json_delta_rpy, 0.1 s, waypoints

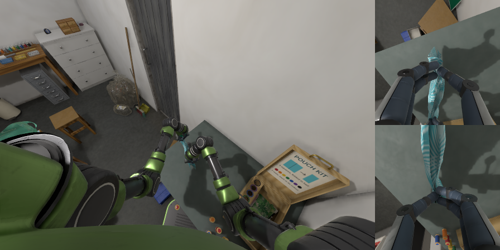R 406 55 160, 0 0 -100, 53 -85 0, 0, tips 0 -7 144, 12 5 145, -12 5 144. L 565 156 159, 0 0 -100, 53 -85 0, 0, tips 0 8 145, 12 -5 144, -12 -6 145. Base. Camera 105 16 1016, 56 12 -82, 22 -98 0

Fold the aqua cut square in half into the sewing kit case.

{"right": {"position": {"x": -30.0, "y": 20.3, "z": 2.4}, "rotation": {"roll": 0.0, "pitch": 0.1, "yaw": -4.0}, "thumb": {"thumb_x": 0.0, "thumb_y": 0.4, "thumb_z": -0.3}, "index": {"index_x": 0.0, "index_y": -1.1, "index_z": -0.8}, "middle": {"middle_x": 0.0, "middle_y": -0.7, "middle_z": -0.3}}, "left": {"position": {"x": -22.3, "y": 8.6, "z": 2.2}, "rotation": {"roll": -0.1, "pitch": 0.2, "yaw": -1.4}, "thumb": {"thumb_x": 0.0, "thumb_y": -1.7, "thumb_z": -0.7}, "index": {"index_x": 0.0, "index_y": 1.3, "index_z": -0.8}, "middle": {"middle_x": 0.0, "middle_y": 1.6, "middle_z": -0.9}}}
